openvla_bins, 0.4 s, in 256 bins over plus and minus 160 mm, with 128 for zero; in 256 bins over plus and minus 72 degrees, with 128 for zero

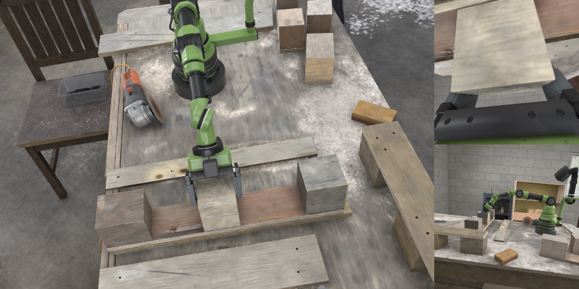R -2 114 990, 17 95 26, 99 -17 -2, 94. Camera 921, -13 -66 -74

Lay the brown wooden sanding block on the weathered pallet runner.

124 94 92 127 126 127 255
